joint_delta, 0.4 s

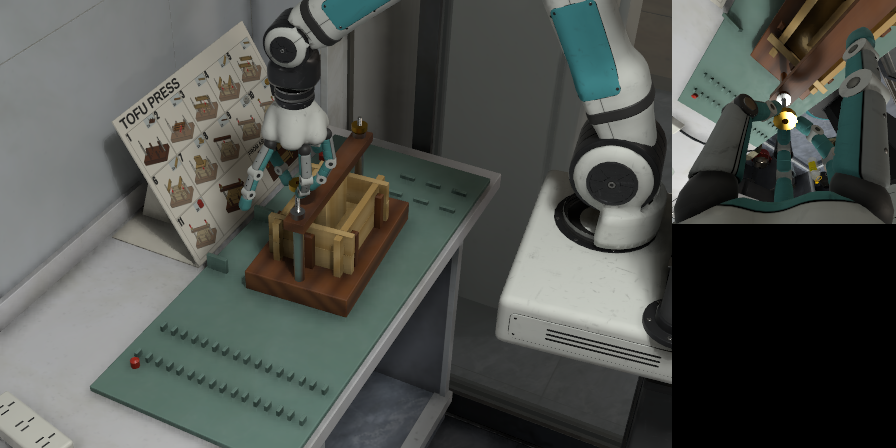R joints -1 16 113 0 50 -164, 534 8 1016, 0 0 -100, -97 26 0, 25, tips 0 -19 146, 96 -31 142, 13 17 146, -12 17 147, -91 -29 145. Torso joints 701. Base. Camera 10 1234 1960, 28 -74 -61, -94 -35 0

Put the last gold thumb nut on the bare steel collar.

R498502506498492496485t500508496i500500500m494494496r507494496l502500500 B500500500
